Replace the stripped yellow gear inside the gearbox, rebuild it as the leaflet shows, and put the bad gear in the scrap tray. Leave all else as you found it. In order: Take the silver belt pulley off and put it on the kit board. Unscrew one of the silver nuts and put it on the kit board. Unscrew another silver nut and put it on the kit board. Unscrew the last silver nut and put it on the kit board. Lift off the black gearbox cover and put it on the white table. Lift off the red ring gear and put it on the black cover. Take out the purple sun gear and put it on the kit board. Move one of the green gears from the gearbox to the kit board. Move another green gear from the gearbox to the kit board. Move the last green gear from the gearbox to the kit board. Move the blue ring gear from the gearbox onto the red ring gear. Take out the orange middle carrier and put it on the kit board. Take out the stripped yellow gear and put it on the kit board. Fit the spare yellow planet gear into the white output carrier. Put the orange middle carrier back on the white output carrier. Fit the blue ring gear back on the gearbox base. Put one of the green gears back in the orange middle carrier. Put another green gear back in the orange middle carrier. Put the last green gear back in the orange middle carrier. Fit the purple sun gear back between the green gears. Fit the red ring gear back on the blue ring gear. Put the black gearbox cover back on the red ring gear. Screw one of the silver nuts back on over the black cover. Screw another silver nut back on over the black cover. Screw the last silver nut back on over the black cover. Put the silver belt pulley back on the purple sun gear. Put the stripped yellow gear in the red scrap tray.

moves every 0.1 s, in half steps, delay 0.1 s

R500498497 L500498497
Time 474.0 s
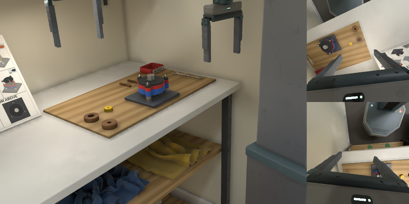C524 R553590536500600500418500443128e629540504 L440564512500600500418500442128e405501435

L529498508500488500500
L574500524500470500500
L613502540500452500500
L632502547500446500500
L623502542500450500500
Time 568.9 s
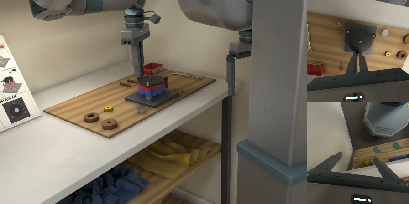C524 R574621535500600500410500456128e645571492 L481606548500600500468500405009e432526479

L499500499500360500500
L499500499500438500500
L499500499500532500508
L499500499501608501500e495478510
L499500499500638500500
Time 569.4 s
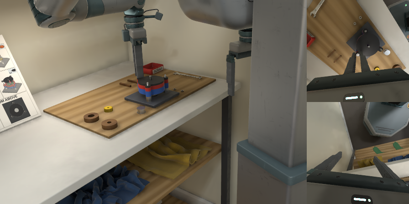C524 R574621535500600500410500456128e645571491 L481606548500600500516500401017e433531477

L500498497500646500500
L499496496500646500500e494468511
L500496497501646499500
L499496496500646500500
L500498497500646500500e500474511
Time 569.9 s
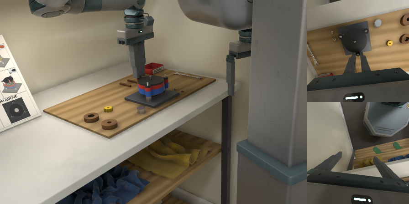C524 R574621535500600500410500456128e645571491 L481606548500600500422500437017e432525480

L499498496500646500500
L499498499500646500500
L499498496500644500500
L499498499500644500500e504474513
L500498497500644500500
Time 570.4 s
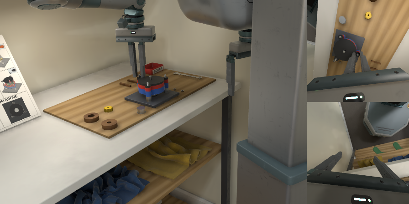C524 R574621535500600500410500456128e645571491 L481606548500600500407500537017e431520481

L499498499500646500500
L500496497500646500500
L500498497500646500500
L500498497500646500500e505482509
L499498499500646500500
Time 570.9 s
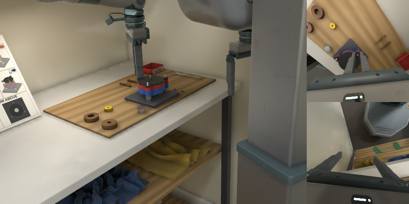C524 R574621535500600500410500456128e645571491 L481606548500600500487500599017e431516483

L499496499500644500500
L499498499500644500500
L499498496500644500500e503486506
L500498497501646499500
L499496499501646499500
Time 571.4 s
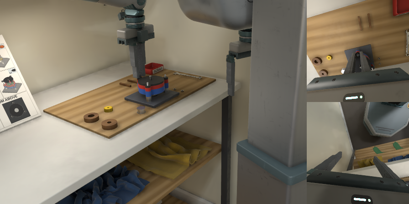C524 R574621535500600500410500456128e645571491 L481606548499600500580501560017e431512484

L499498499500642500500e503486506
L499498499500608500500
hold
hold
hold
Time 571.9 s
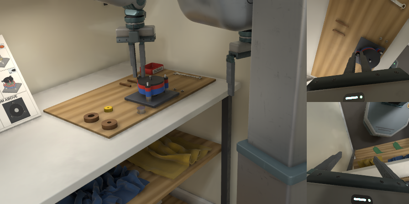C524 R574621535500600500410500456128e645571492 L481606548500600500599500486017e431509485

hold
L499498496500454500489
L499498496500406500500
L499498496500368500500e502514496
L499498496500358500500
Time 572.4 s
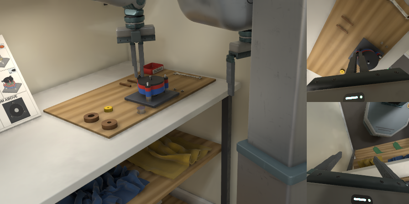C524 R574621535500600500410500456128e645571492 L481606548500600500599500516009e431510485

L500498497500356500500
L500498497500354500500e503514497
L500498497500354500500
L500498497500354500500
L500498497500356500500
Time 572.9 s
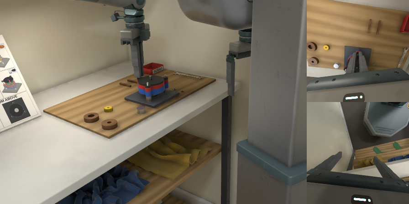C524 R574621535500600500410500456128e645571491 L481606548500600500535500594009e431513484

L500498497500356500500e503516497
L500498497500354500500
L500498497500354500500
L500498497500354500500e504518496
L499498499500354500500
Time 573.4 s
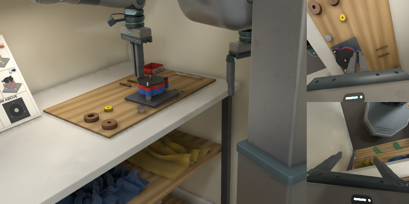C524 R574621535500600500410500456128e645571491 L481606548500600500435500576009e431516482

L499498499500354500500
L499498499500354500500
L499498499500356500500e503520494
L499498499501356499500
L499498499501356499500
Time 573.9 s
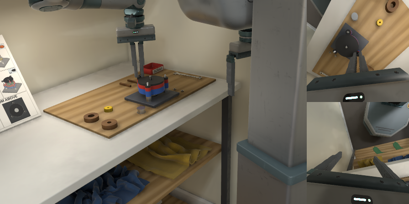C524 R574621535500600500410500456128e645571491 L481606548500600499402500481009e431521481

L499498499501354501500
L499498499500354500500e507526493
L499498499500354500500
L499498499501354499500
L499498499501352501500e509528492
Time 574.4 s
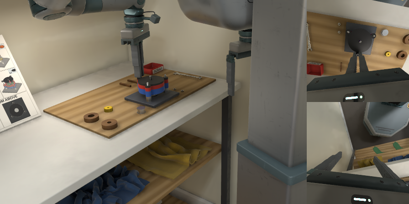C524 R574621535500600500410500456128e645571491 L481606548500600500469500405009e432526479

L499498499501362501500
L499498499500438500500
L499498499501532499508
L499498499501608499500e495476510
L499498499500640500500
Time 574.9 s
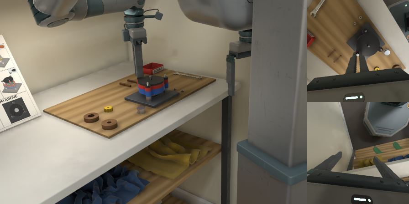C524 R574621535500600500410500456128e645571492 L481606548500600500517500401018e433530478

L500498497500646500500
L500498497500646500500e498470513
L500498494500646500500
L499496496500646500500
L499498496500646500500
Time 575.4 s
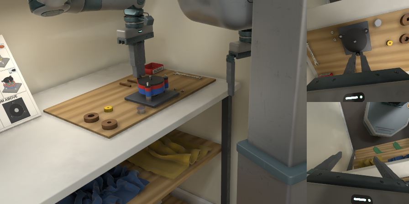C524 R574621535500600500410500456128e645571491 L481606548500600500422500437017e431524480

L499498499500646500500e501476510
L500498497500646500500
L500498497500644500500
L500496497500644500500e502476511
L500498497500644500500
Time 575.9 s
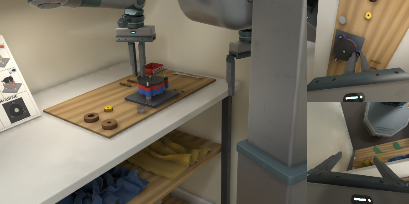C524 R574621535500600500410500456128e645571491 L481606548500600500407500537017e431519481

L499498499500646500500
L499498499500646500500
L499498499500646500500e504482507
L500498497500646500500
L500496497500646500500
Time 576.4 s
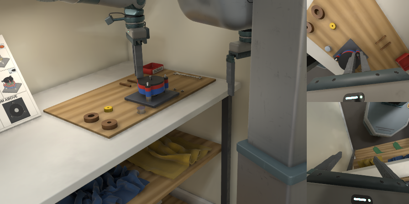C524 R574621535500600500410500456128e645571491 L481606548500600500487500599017e431515483

L500498497500644500500e503486506
L497498497500644500500
L497498497500644500500
L499496499500646500500e503484506
L500496497500646500500
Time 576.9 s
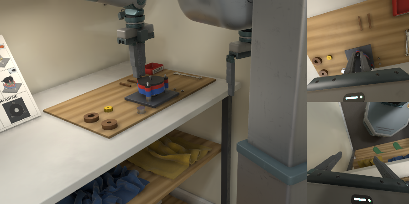C524 R574621535500600500410500456128e645571491 L481606548499600500580501560017e431512484

L500498497500642500500
L500498497499608499500
hold
L499498499501522499500
hold
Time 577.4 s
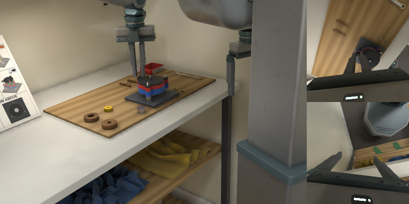C524 R574621535500600500410500456128e645571491 L481606548500600500599500486017e431510485

hold
L499498496500500500500
hold
hold
L499498499500452500489e506502503
L499498499500406500500
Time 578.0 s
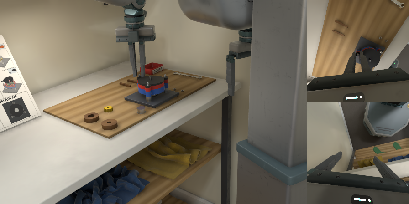C524 R574621535500600500410500456128e645571491 L481606548500600500599500485017e431510485

L499498499500368500500
L499498499500358500500e503510500
L500498497500354500500
L500498497500354500500
L500498497500354500500
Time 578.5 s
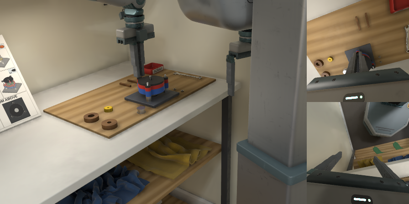C524 R574621535500600500410500456128e645571491 L481606548500600500570500571009e431511484

L500498497500356500500e503514497
L500498497500354500500
L500498497500354500500
L500498497500354500500
L500498497500356500500e504520496
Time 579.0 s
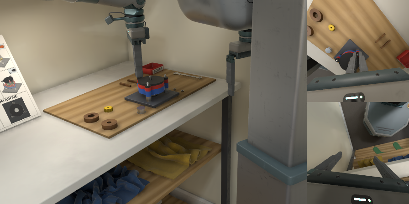C524 R574621535500600500410500456128e645571492 L481606548500600500472500596009e431514483

L500498497500356500500
L499498499500356500500
L499498499500354500500e503520494
L499498499500354500500
L499500499500354500500
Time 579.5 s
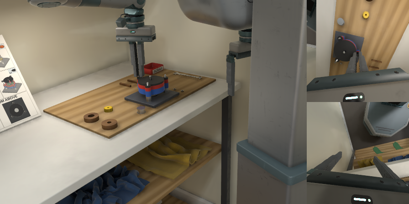C524 R574621535500600500410500456128e645571491 L481606548500600499403500523009e431519482

L499500499501354499500e503520494
L499500499501354499500
L499500499500354500500
L499500499500356500500
L499500499500356500500
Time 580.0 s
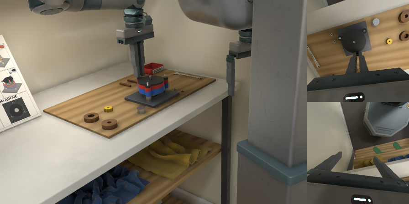C524 R574621535500600500410500456128e645571491 L481606548501600499432500426009e431523480

L499500499501354501500e507528490
L499500499501352501500
L499500499501360501500
L499500499501438499500
L499500499501532499515e498492504
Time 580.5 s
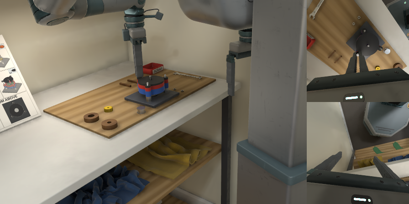C524 R574621535500600500410500456128e645571491 L481606548500600500529500404009e433529478

L499500499501610499508
L499498499500640500500
L500498497500646500500e495468513
L500496497500646500500
L500498494500646500500
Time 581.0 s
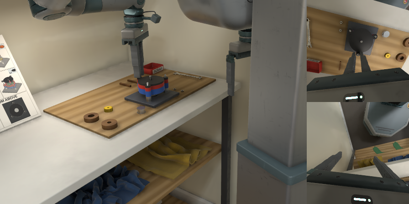C524 R574621535500600500410500456128e645571491 L481606548500600500455500411017e432526479

L499496496500646500500
L499498496500644500500e501478510
L499498499500644500500
L500498497500644500500
L500498497500646500500e502476511
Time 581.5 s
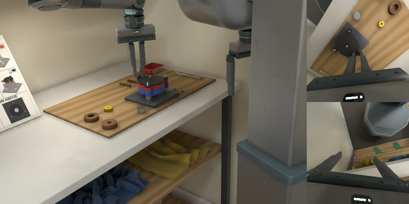C524 R574621535500600500410500456128e645571491 L481606548500600500400500495017e431521481

L499496499500646500500
L499498499500646500500
L499498499500644500500
L500498497500644500500e502478509
L499498496500646500500
